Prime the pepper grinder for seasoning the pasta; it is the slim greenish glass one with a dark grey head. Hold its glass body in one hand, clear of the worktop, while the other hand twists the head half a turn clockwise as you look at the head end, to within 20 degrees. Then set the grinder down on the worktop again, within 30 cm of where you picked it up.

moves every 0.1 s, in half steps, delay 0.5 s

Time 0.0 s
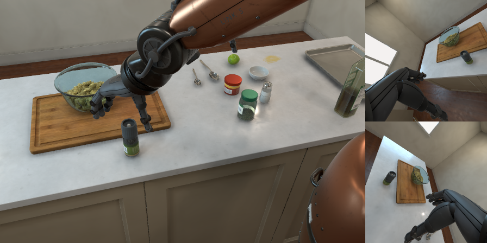C542 R523605449500600500413500549081t513490603i518589604m503590605r489590602e598511410 L473598362500600500587500451081t513510603i518411604m503411605r489410602e550509318

hold
R500500500500498500500 L501504503502498501500
R501500498502494501500 L500510506506496500500
R499504497502488501500 L499522515511494498500
R497508497502482501500 L498534521520490497500
R497508497504478501500 L497546529527486497500
R496508494506472502500 L495554535531484497500
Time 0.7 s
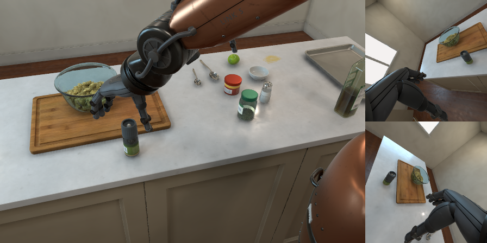C542 R523605449500600500413500549081t513490603i518589604m503590605r489590602e598511410 L473598362500600500588500452081t513510603i518411604m503411605r489410602e550509318

R496510494505470504500 L495560536533484498500
R496510494505470504500 L497560535533484498500
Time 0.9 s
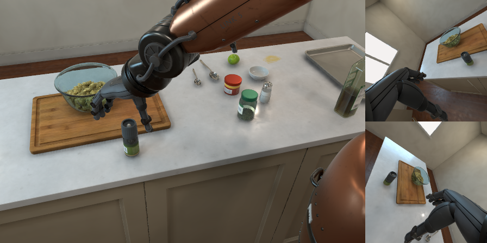C542 R523605449500600501411500546081t513490603i518589604m503590605r489590602e598511410 L473600364500600503588501453081t513510603i518411604m503411605r489410602e550510319

R496510494506470502500 L497560535533482498500
R496510494506468502500 L496560537533482498500
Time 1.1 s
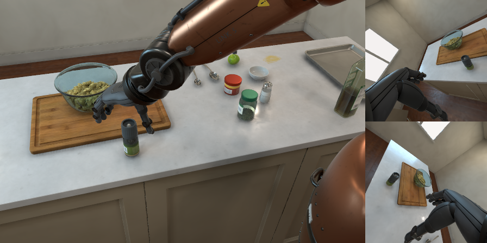C542 R523606448500600501408499539081t513490603i518589604m503590605r489590602e600512413 L473604367501599512590504458081t513510603i518411604m503411605r489410602e547512318

R496512494503468503500 L496562537534482496500
R496512494503470503500 L496560537536482497500
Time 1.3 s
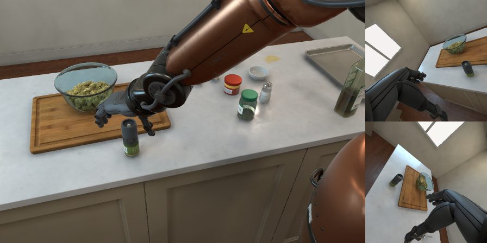C542 R522607448498600504404497529081t513490603i518589604m503590605r489590602e602513418 L472611371501597523593507464081t513510603i518411604m503411605r489410602e542515317

R496510494506470502500 L497560535535484498500
R496510494506470502500 L495562535533484498500
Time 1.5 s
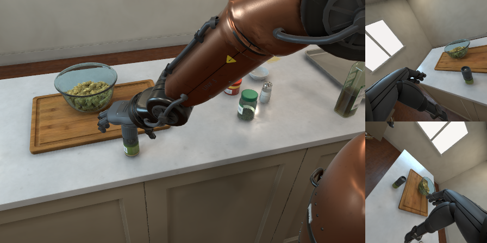C542 R521608447497600506402496518081t513490603i518589604m503590605r489590602e604515423 L472617375500594535595510471081t513510603i518411604m503411605r489410602e536521315

R496510494505470504500 L495564535533482498500
R496510494505470504500 L497564535533482498500
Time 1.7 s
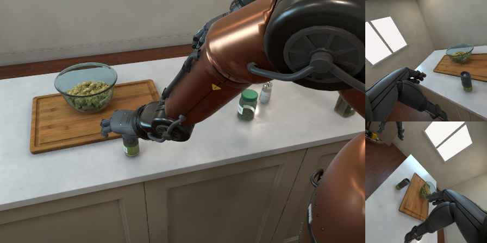C542 R521610447495600507400495505081t513490603i518589604m503590605r489590602e606517428 L471624380499588547597512479081t513510603i518411604m503410605r489410602e529527314

R496510494506470502500 L497564535533482498500
R496512494506470502500 L495564535533482498500
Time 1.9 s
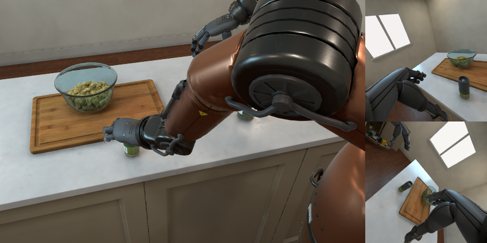C542 R520611446493599508400494494081t513490603i518589604m503590605r489590602e608521433 L471630385496582558598513488081t513510603i518411604m503411605r489410602e523536313

R496512494503470503500 L495564535533484498500
R498510495503470503500 L495566535533484498500
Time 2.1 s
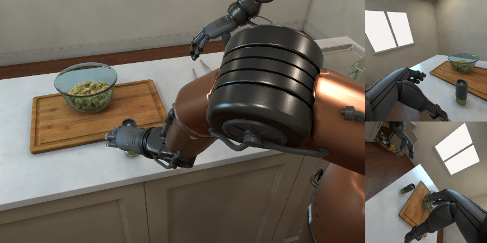C542 R520612445491599510402493482081t513490603i518589604m503590605r489590602e610524438 L470637389493574567599513496081t513510603i518411604m503410605r489410602e518545313

R497510497506470502500 L495564535533482498500
R496510494506470502500 L496564533533482498500
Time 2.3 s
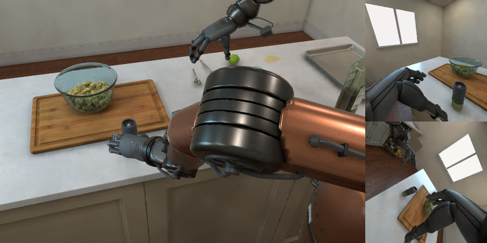C542 R519613445489599511405493470081t513490603i518589604m503590605r489590602e611528442 L470644393489565575599512504081t513510603i518411604m503410605r489410602e515556314

R498510495504474501500 L496558528527486497500
R498508495504480501500 L497550525520490497500
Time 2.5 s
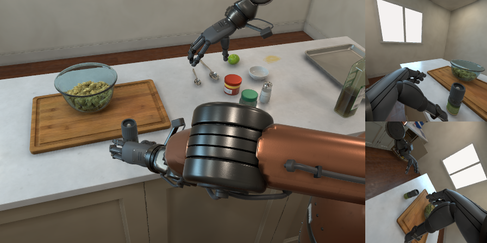C542 R518615444487598511409493459081t513490603i518589604m503590605r489590602e612532445 L469651397484555582599510512081t513510603i518411604m503410605r489410602e512568315

R499504497504484501500 L497538518513494499500
R499502497502490501500 L499528513
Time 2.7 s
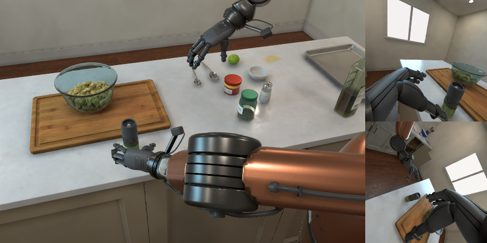C542 R518616444485598511414492449081t513490603i518589604m503590605r489590602e613537449 L468658402480545587598507519081t513510603i518411604m503410605r489410602e512581317

L500514506
R501500498500498500500
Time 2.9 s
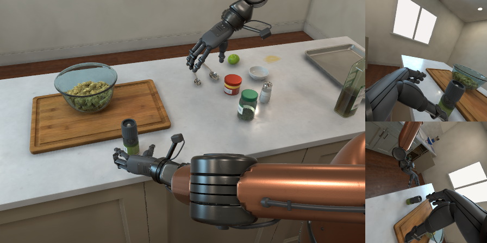C542 R517617443483598511421493439081t513490603i518589604m503590605r489590602e613541451 L467665405475534590596503526081t513510603i518411604m503410605r489410602e514593320

hold
hold
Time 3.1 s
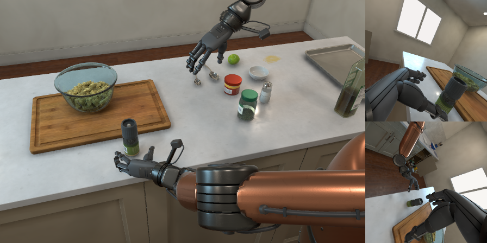C542 R517618443481598512425494434081t513490603i518589604m503590605r489590602e612544452 L467670408472528592596500529081t513510603i518411604m503410605r489410602e517601323

L499500502
L497504507498500499500
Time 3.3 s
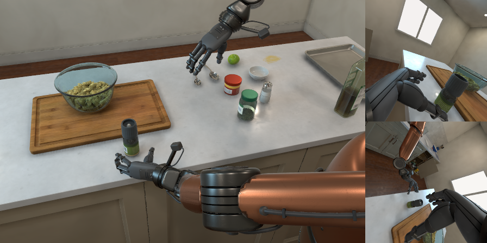C542 R517618443481597512427494432081t513490603i518589604m503590605r489590602e612545453 L467672409472527592596500530081t513510603i518411604m503410605r489410602e519606325

L495510518t500496501i500505501m500505500r500505500
L490516532496500499500
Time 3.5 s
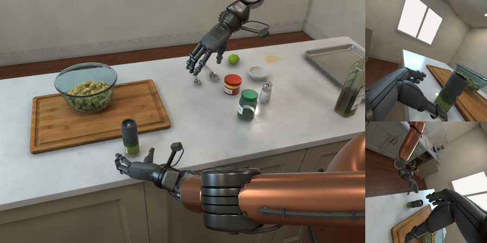C542 R517618443481597511428494431081t513490603i518589604m503590605r489590602e612545453 L467672409472527592595500530081t513510603i518411604m503410605r489410602e519606326

L487520546492500499500i500506501m500505500r500505500
L484518554492500499500t500494500i500505500m500505500r500505500
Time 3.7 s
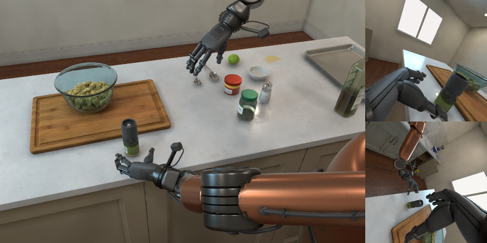C542 R517618443481597511428494431081t513490603i518589604m503590605r489590602e612546453 L466672409471527592595500530081t513510603i518411604m503410605r489410602e519606326

L484512552493498497500t500494500i500505500m500505500r500505500
L485508544t500495500i500504500m500505500r500505500
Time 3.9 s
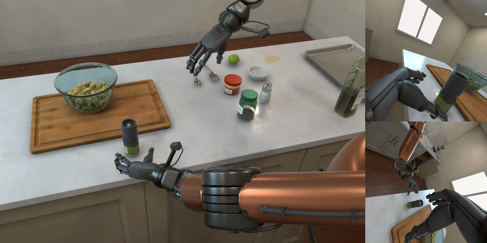C542 R517618443481597511428494431081t513490603i518589604m503590605r489590602e612546453 L466673410471528592595500530081t513510603i518411604m503411605r489410602e519607326

L490504532t500495500i500504500m500505500r500505500
L494500521t500494500i500504500m500505500r500505500
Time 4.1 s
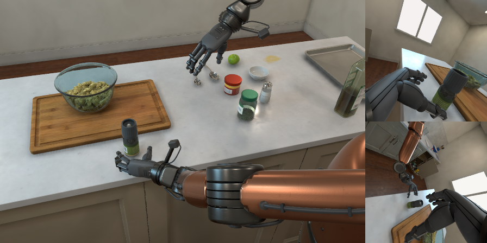C542 R517618443481597511428494431081t513490603i518589604m503590605r489590602e612545453 L464675414472530591595500530079t513507604i518416605m503415605r490415602e521609330

L498498512i500504500m500505500r500505500
L498500506t500495500i500504500m500505500r500505500
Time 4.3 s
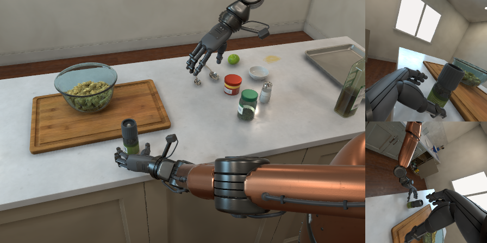C542 R517618443481597511428494431081t513490603i518589604m503590605r489590602e612545453 L463678421472533590596500530073t513504605i518420606m503418605r490417602e525612336

Lt500495500i500504500m500505500r500505500
Lt500495500i500504500m500505500r500505500
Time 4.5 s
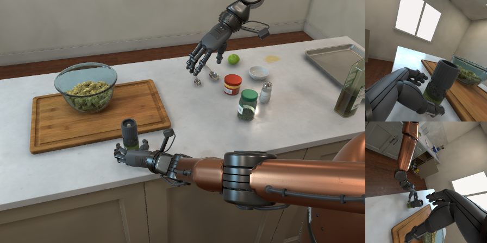C542 R517618443481597511428494431081t513490603i518589604m503590605r489590602e612545453 L461678425472534590595500530067t513501604i518422605m503421605r490420602e530615342

L501498498t500495500i500504500m500505500r500505500
Lt500496500i500504500m500505500r500505500
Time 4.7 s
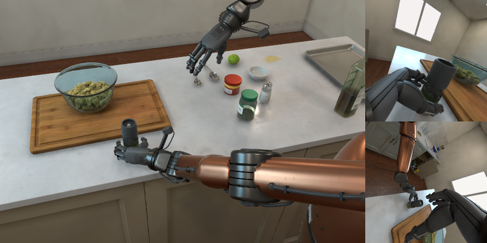C542 R517618443481597511428494431081t513490603i518589604m503590605r489590602e612545453 L461678427471534590595500530060t513497604i518425605m504424605r490424602e533617346

Lt500496500i500505500m500505500r500505500
Lt500496500i500505500m500505500r500505500
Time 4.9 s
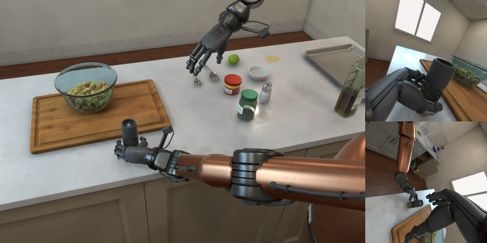C542 R517618443481597511428494431081t513490603i518589604m503590605r489590602e612545453 L460678428472534590595500530055t513494604i518427605m504427605r490427602e535618347

Lt500501500i500505500m500501500r500505500
Lt500499500i500501500r500505500
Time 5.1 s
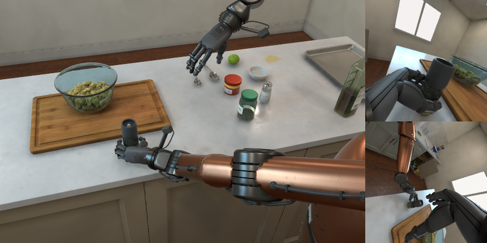C542 R517618443481597511428494431081t513490603i518589604m503590605r489590602e612545453 L460678428472534590595500530049t513491604i517429605m504430605r490430602e535618347

Lt500489499i500504499m500503499r500501500
Lt501478496i500509498m500505498r500502500
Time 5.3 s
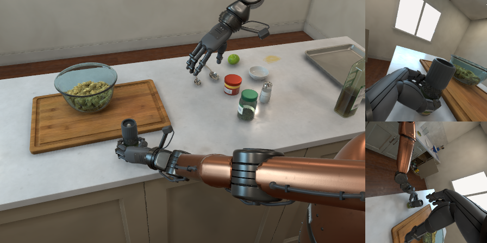C542 R517618443481597511428494431081t513490603i518589604m503590605r489590602e612545453 L460678427471534590595500530044t513489604i517432605m504433605r490433602e535617347

Lt502473494i500512497m500507498r500503499
Lt501475495i500512498
